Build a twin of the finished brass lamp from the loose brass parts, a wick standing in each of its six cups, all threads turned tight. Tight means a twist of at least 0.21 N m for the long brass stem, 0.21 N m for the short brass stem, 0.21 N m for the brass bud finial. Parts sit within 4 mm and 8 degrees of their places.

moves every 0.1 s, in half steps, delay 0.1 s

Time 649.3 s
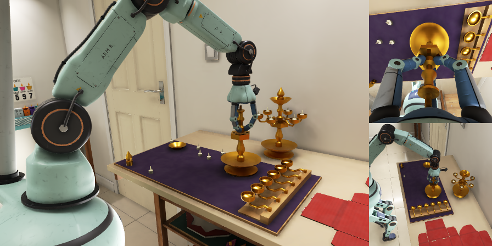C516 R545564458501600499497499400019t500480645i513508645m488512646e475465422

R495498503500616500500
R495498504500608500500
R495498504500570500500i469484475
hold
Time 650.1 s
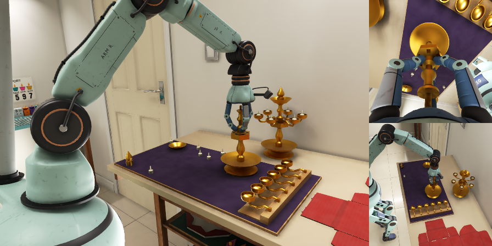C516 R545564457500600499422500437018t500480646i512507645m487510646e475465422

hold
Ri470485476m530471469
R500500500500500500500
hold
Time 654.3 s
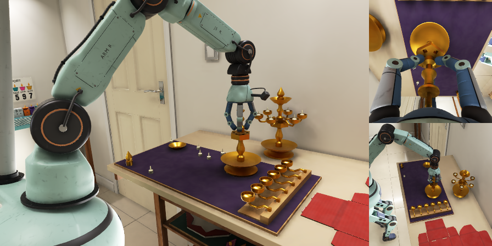C516 R544564458500600499404500471026t500477645i514511644m482512646e475465422

R500500500500504500500i505500502
R500500500500506500500m503497500
R500500500500508500500i501501501m500499500
R500500500500520500500t500511496i486492494m513492493
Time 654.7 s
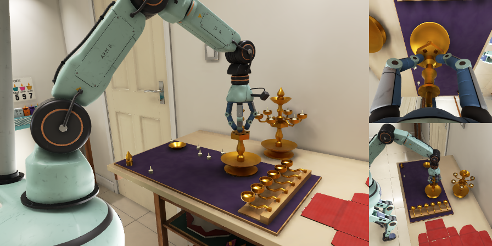C516 R544564458500600500403500475027t500475646i519511646m484510647e475465422

R502502499500558500500t500522490i473485483m526484482
R502502499500598500500t500524487i471483479m530482477
R502500499500614500500t500520489i476486483m525483481
R501500497500616500500t500522488i474484481m527481478
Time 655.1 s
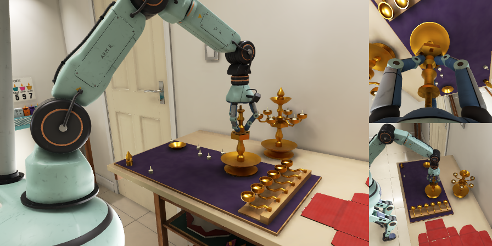C516 R544564458500600500407500536020t500479645i514509645m487510645e475465422

R501500497500620500500t500525486i471483477m530479474
R501500497500618500500t500526485i470482475m531478472
R500498496500618500500m530477472
R500498496500620500500
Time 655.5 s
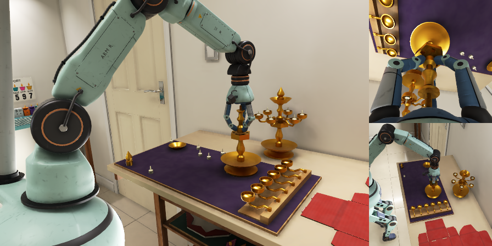C516 R545564459501600500470500595019t500480645i514508645m488511645e475465422

R498498496501620502500m530476473
R497498495501618502500
R497498495500616500500
R496498495500618500500t500525486i469483476m529475473
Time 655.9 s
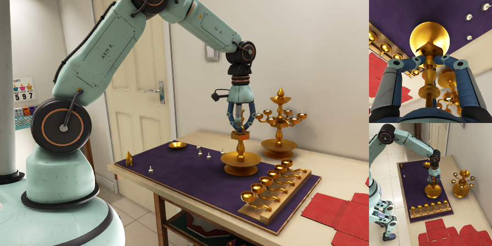C516 R545564459501600501556499583019t500480645i514508645m488511645e475465422

R496498495501618502500
R496498495501618502500
R494498496498620501500
R494498496498618501500m529474472
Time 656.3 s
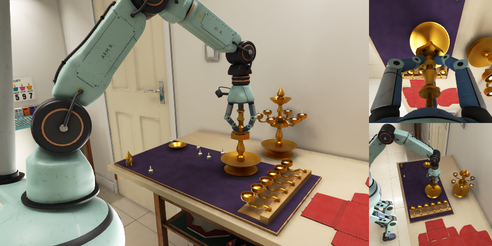C516 R545565458501600500600499508019t500480645i514509645m488511645e475465422

R493500499501618502500
R493500499503620501500
R493498499500618500500
R494498501500618500500
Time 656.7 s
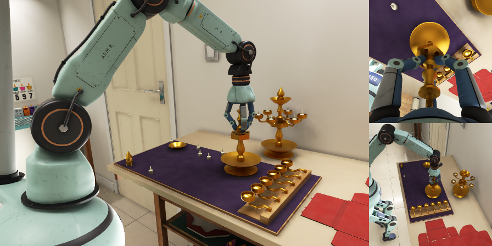C516 R545565458501600500568499427019t500480645i514508645m488511645e475465422

R494500501501616502500i468484475m528473472
R494498501501620502500
R495498503500620500500
R495500504500618500500
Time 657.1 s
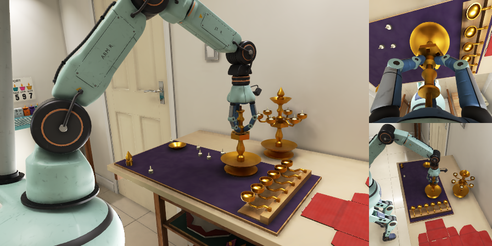C516 R545565458501600499486500401019t500480645i514509645m487510645e475465422

R497500503500616500500
R499498503500612500500i471481475
R499498503500570500500
R499498503500524500500
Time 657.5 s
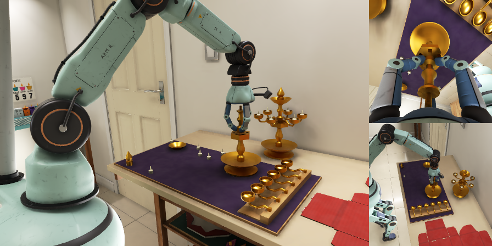C516 R545565458500600499423500436019t500480645i512510644m486508645e475465422

Ri472481477m531477472
hold
Rt500520490i478485484m525483481
R501498502500498500500t500507497i492494496m509493495
R501498502500496500500t500499500i501500500m499500500
R501500502500490500500t500497500i502501500m498501500
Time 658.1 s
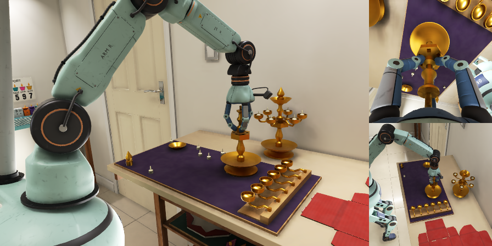C516 R545564458500600499423500437022t500478645i513511645m484509646e475465422

R499500503500478500500
R499500503500442500500
R501500502500404500500t500501500
R500500500500386500500t500502500
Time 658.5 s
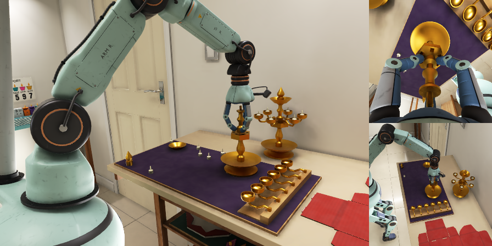C516 R545564458500600499456500410026t500476645i515513645m483509646e475465422

R500500500500380500500t500502500i500498499
R500500500500384500500
R500500500500384500500
R500500500500382500500i499497499
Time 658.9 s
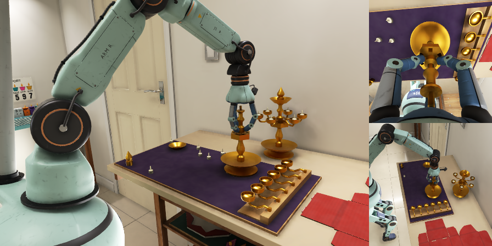C516 R545564458501600500542499409025t500478645i516513645m483509646e475465422

R498500501500380500500
R498500501500382500500i498496498
R498500501500382500500
R500500500498382501500i498495498
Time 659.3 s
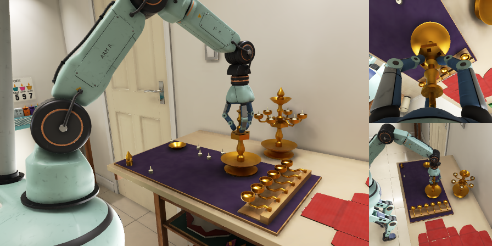C516 R545564458501600500597499477026t500478645i516514645m482509646e475465421

R500500500498382501500
R498500501500382500500
R498500501500380500500i497495499
R497500499500382500500
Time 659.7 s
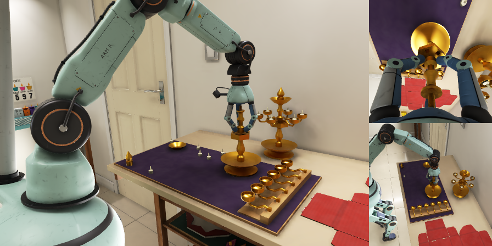C516 R545564458501600500579499561026t500478645i516512644m481509646e475465422

R499500498500382500500i497495499m502500499
R499500498498382501500m503500499
R499500498498380501500
R500502500500380500500m504500499
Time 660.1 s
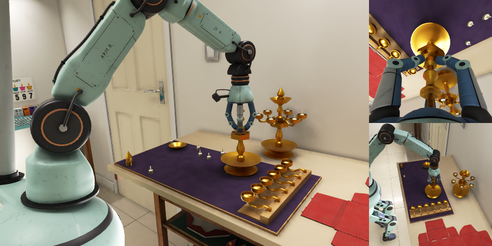C516 R545564458500600500501500600025t500478645i515511645m481509646e475465422

R500502500500382500500
R499500498500382500500
R499500498500382500500m505500499
R502500499500382500500i499498499
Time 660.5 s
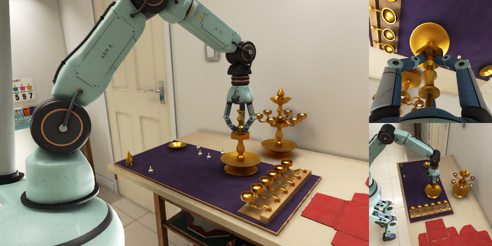C516 R544565458500600500423500563024t500478645i514510644m482510646e476465422

R502500499499382498500m504499498
R500500500499382498500i499499499
R500500500500392500500t500501499
R500500500500432500500m503498499
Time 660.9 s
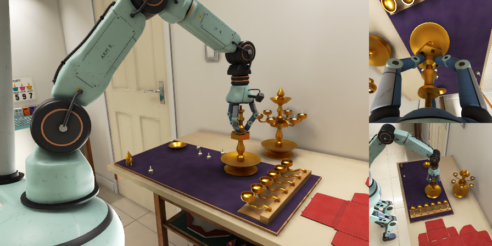C516 R544565458500600499402500481024t500477645i514511644m484510645e475465422

Rt500502499
hold
Ri500498499m502499499
Ri499496499m505498498
Rt500513495i486488492m518490490
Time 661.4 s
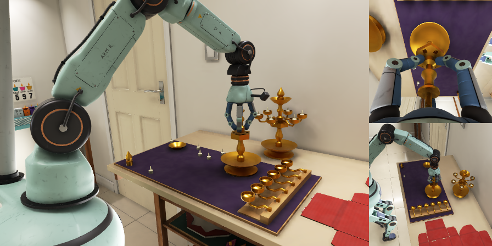C516 R544565458500600499404500472023t500477645i514511644m484509645e475465422

R502500499500504500500t500523488i474482481m529484479
R503500501500510500500t500526485i471481477m531482475
R503500501500520500500
R502498499500558500500m529482476
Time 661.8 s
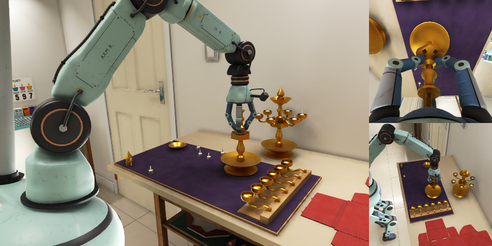C516 R544565458500600499402500480019t500480644i512511643m487509644e475465422

R502498499500598500500
R502498499500616500500m529481476
R501498497500620500500
R501498497500618500500
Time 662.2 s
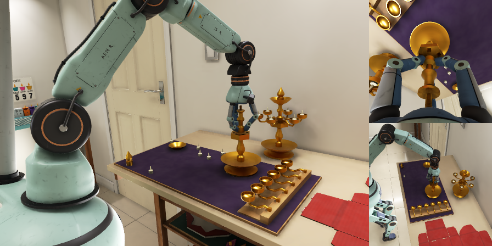C516 R544565459500600500417500556019t500479644i512511643m486508644e476465422

R500498496500620500500
R500498496500618500500
R499498494500620500500
R497498495500618500500
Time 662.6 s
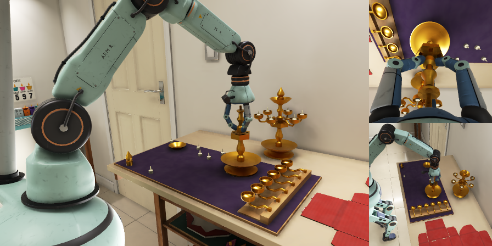C516 R545565459501600500492500600019t500480644i512511643m486509644e475465422

R497498495501618502500
R496498495501620502500
R495498494498618501500
R494498496498618501500
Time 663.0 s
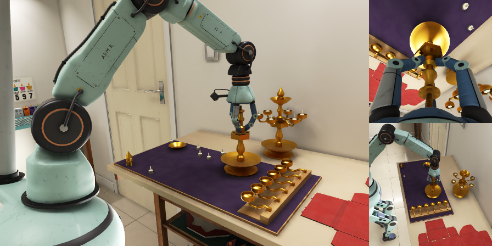C516 R545565458501600500573499569019t500480644i512511643m486509644e475465422

R494500496501618502500i473479477
R494500496501618502500
R492498497500620500500
R493498499500618500500
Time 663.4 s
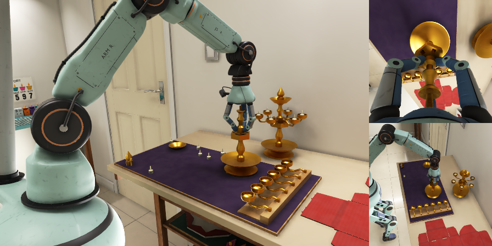C516 R545565458501600500599499487019t500480644i512511644m487509644e475465422

R494500501501620502500
R494500501501620502500
R494498501500616500500
R495498503500618500500
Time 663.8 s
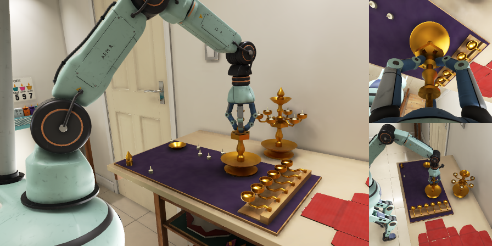C516 R545565458501600499552499414019t500480644i512511644m487509644e475465422

R495500503500618500500
R497500503500618500500
R497498503500618500500
R497498503502620499500i473479477m528480476
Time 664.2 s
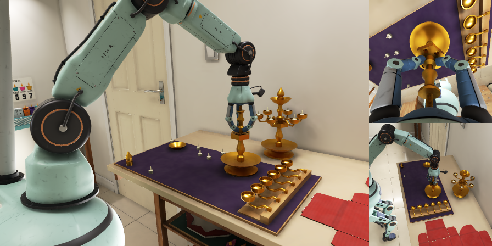C516 R545565458500600499466499406019t500480644i512511644m487509644e476465422

R499500503502612499500
R501498502500570500500
R501498502500524500500
hold
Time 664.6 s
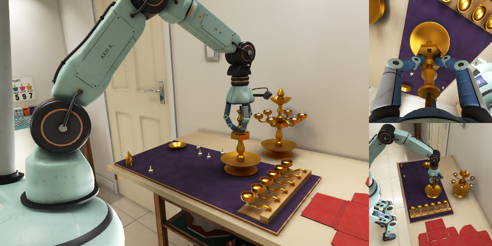C516 R544565458500600499423500436019t500480644i512511644m487508644e475465422

hold
Rt500513494i485488490m516489490
R501498502500496500500t500501500i499500500m501500500
R501500502500490500500t500498500i501501500m499501500
R501500502500480500500
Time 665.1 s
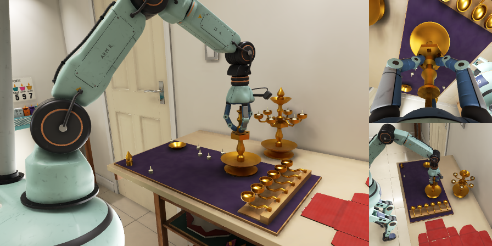C516 R544565458500600500425500434022t500478645i513512644m485509645e475465422

R501500502500444500500
R500500500500404500500
R500500500500386500500
R500500500500386500500t500502500i499497500
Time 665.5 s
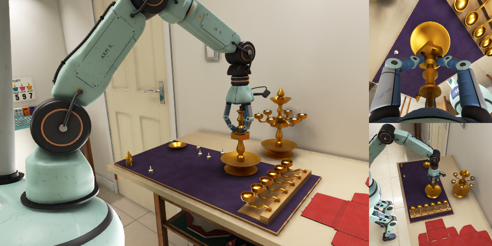C516 R544565458501600499468500405024t500477644i514514644m485510645e475465422

R501500502500384500500t500503500i499496499
R501500502500384500500i499495499
R500500500500384500500
R498500501500384500500i499494498m502499499
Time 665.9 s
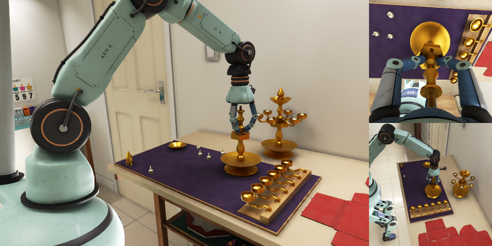C516 R545565458501600500552499415023t500479645i514514645m484510645e475465422

R498502501500382500500
R498502501500382500500t500502499i498493498
R498500501498386501500i498492498
R496500502498384501500
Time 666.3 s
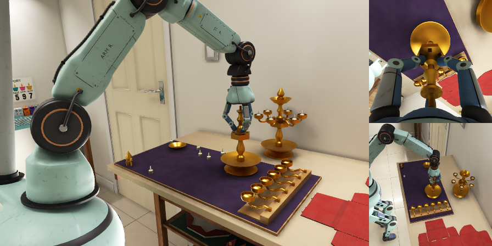C516 R545565458501600500599499487023t500480644i514514644m485510645e475465422

R496500502500382500500i498491498m502498499
R496500500501384502500
R496500500498382501500i498491498m503498499
R496500500498382501500
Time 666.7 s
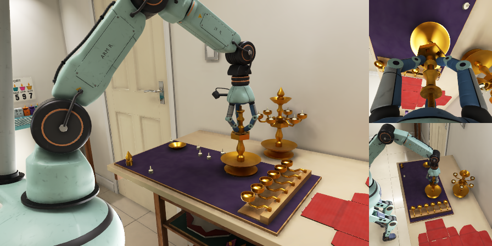C516 R545565458501600501573499569023t500480644i514513644m484510645e475465422

R495500498500384500500i498491498
R497502497500384500500m504498499
R497502497498386501500i498491497
R497500497498386501500t500503499m505498498
